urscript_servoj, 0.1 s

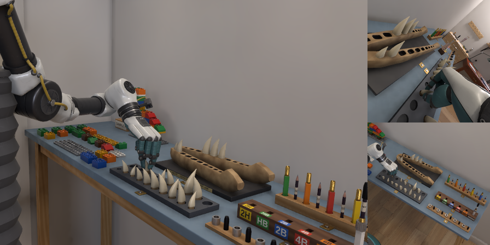R joints 23 -7 62 -45 -100 100, 444 -279 841, -12 -3 -99, -18 -98 5, 0, tips 15 36 124, 16 57 126, 7 44 69, -10 40 61, -21 39 55. Torso joints 448. Base. Camera -510 -860 1195, 88 43 -20, 45 -89 4
servoj([0.3988, -0.1282, 1.0860, -0.7781, -1.7417, 1.7454])
rq_move(255)
set_thumb([0.015, 0.036, 0.124])
set_index([0.016, 0.057, 0.126])
set_middle([0.007, 0.044, 0.069])
set_ring([-0.010, 0.040, 0.061])
set_little([-0.021, 0.039, 0.055])
set_torso([0.448])
set_base([0.000, 0.000, 0.0000])

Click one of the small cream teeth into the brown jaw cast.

servoj([0.4065, -0.1177, 1.1739, -0.7860, -1.7914, 1.6526])
set_thumb([0.016, 0.044, 0.122])
set_index([0.017, 0.050, 0.123])
set_middle([0.007, 0.043, 0.067])
set_ring([-0.010, 0.041, 0.059])
set_little([-0.021, 0.040, 0.054])
set_base([0.000, 0.000, 0.0002])
